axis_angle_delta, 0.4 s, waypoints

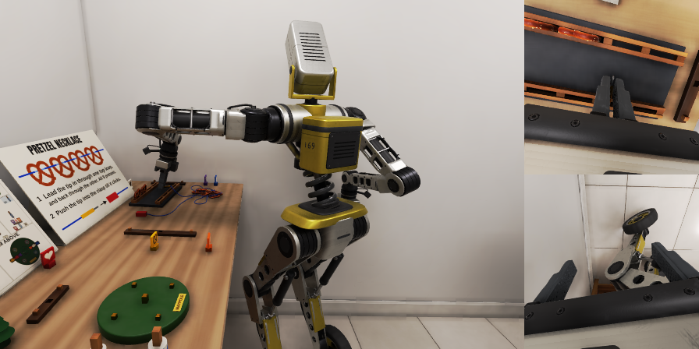R 80 -302 661, 0 -2 -100, -96 30 0, 110. L 468 401 824, 14 21 -97, 81 -58 0, 7. Base. Camera -709 678 1208, 80 -53 -27, -54 -84 4

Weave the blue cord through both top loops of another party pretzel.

right position: 0.0 0.0 0.0
left position: 1.5 2.0 -1.4; rotation: 0.26 -0.96 0.10 0.3; gripper: 0.0
base: 0.0 0.0 0.0
